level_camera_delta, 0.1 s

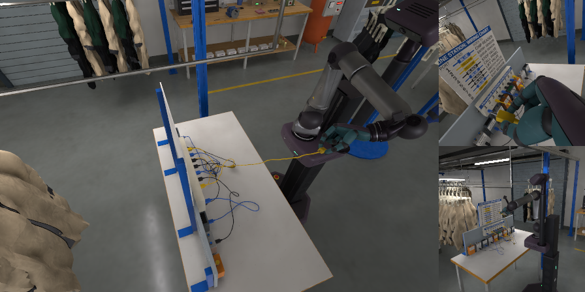R 357 530 445, -70 56 -45, -53 1 85, 3, tips 16 34 124, 16 60 125, 7 45 63, -10 43 56, -22 42 51. Base. Camera 1087, 1 76 65, 100 -1 0

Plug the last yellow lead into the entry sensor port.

R514459520498501505497t502515495i502485494r500500500l500500500 B500500500
